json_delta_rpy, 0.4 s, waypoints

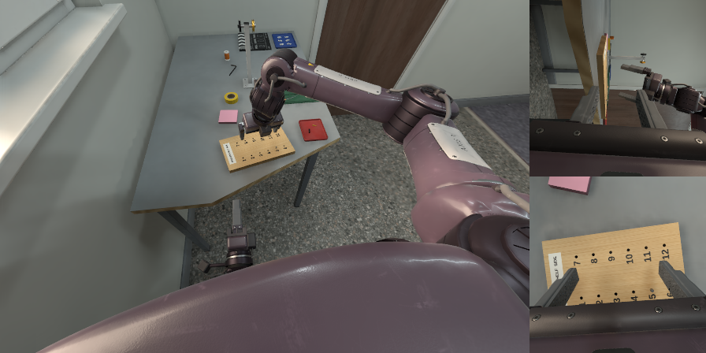R 602 -142 78, 42 2 -91, 3 -100 -1, 110. L 358 -10 48, 98 -18 3, -3 -5 100, 50. Camera 121 -20 566, 52 -15 -84, -29 -96 0

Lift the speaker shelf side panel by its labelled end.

{"right": {"position": {"x": 6.1, "y": 25.4, "z": -2.8}, "rotation": {"roll": -0.6, "pitch": 1.5, "yaw": -0.7}}, "left": {"position": {"x": -24.0, "y": 25.9, "z": -41.0}, "rotation": {"roll": -2.4, "pitch": 1.9, "yaw": 4.5}}}
